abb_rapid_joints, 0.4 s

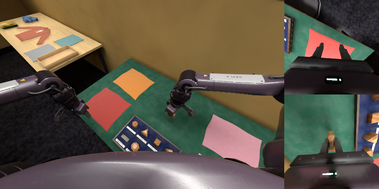R joints 91 46 -111 115 -71 -8 113, 398 -180 924, 0 0 -100, -70 72 0, 19. L joints 107 75 -125 116 -71 -4 111, 380 349 943, 0 0 -100, 30 95 0, 53. Torso joints 806. Base. Head 0 54. Camera 128 1 1506, 58 0 -82, 0 -100 0
T_ROB_R: MoveAbsJ [91.0,46.5,-111.2,114.9,-70.8,-8.2,112.9], vmax, fine, tool0;
T_ROB_R: g_MoveTo 19.0;
T_ROB_L: MoveAbsJ [106.8,75.2,-125.4,116.0,-71.1,-4.5,111.4], vmax, fine, tool0;
T_ROB_L: g_MoveTo 52.6;
Set_torso [805.6];
Set_base [0.0,0.0,0.0];
Set_head [0.1,54.5];

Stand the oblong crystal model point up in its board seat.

T_ROB_R: MoveAbsJ [91.4,30.0,-110.0,114.1,-71.4,-6.9,122.7], vmax, fine, tool0;
T_ROB_R: g_MoveTo 13.1;
T_ROB_L: MoveAbsJ [106.7,75.2,-125.5,115.9,-70.9,-4.6,111.3], vmax, fine, tool0;
Set_torso [807.0];
Set_base [0.0,0.2,0.0];
Set_head [-0.1,54.5];
